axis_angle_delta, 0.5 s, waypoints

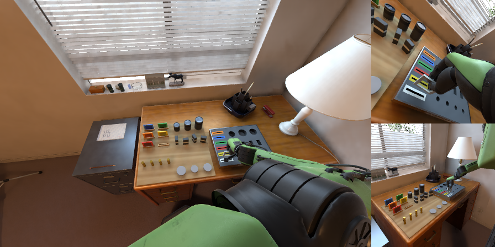R 294 -415 126, -3 -11 -99, 90 -44 2, 0, tips 15 39 124, 23 54 126, 7 54 125, -10 43 56. Base. Head -28 52. Camera 117 -36 812, 54 -29 -79, -47 -88 0

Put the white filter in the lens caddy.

position: -0.9 0.8 -1.6; rotation: 0.33 -0.01 0.95 6.4; thumb: 0.2 1.9 -0.8; index: -0.2 -1.1 -0.4; middle: -0.1 -0.9 -0.5; ring: 0.0 0.0 0.0
base: 0.0 0.0 0.0
head: 0.1 0.0
